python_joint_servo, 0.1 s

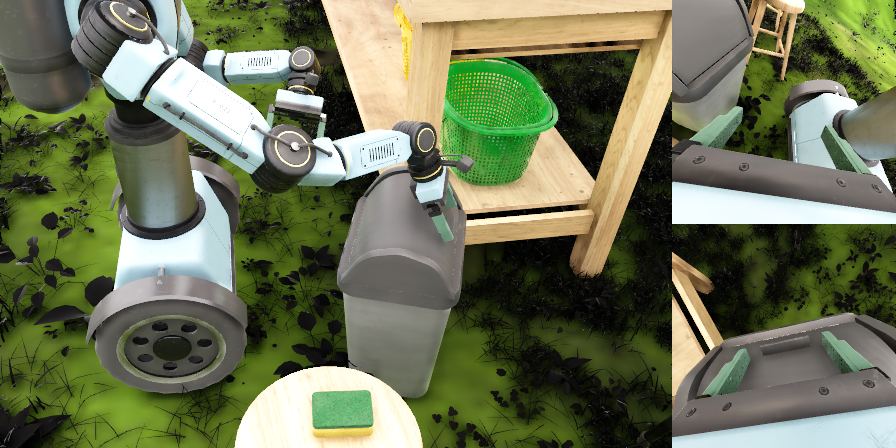R joints 51 21 -59 58 -150 66 56, 621 -236 477, 42 -15 -90, -34 -94 0, 101. L joints 6 14 -16 97 72 -94 111, 318 59 501, -24 -80 -55, -97 16 19, 110. Torso joints 12. Camera 222 -1238 1360, 12 75 -65, 99 -15 1
right.servo_j([0.883, 0.361, -1.035, 1.010, -2.618, 1.146, 0.978])
right.gripper.move(0.101)
left.servo_j([0.104, 0.242, -0.284, 1.687, 1.255, -1.637, 1.929])
left.gripper.move(0.110)
torso.move(0.012)

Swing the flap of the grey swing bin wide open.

right.servo_j([0.894, 0.324, -1.056, 0.900, -2.606, 1.072, 0.955])
left.servo_j([0.104, 0.242, -0.285, 1.684, 1.255, -1.637, 1.927])
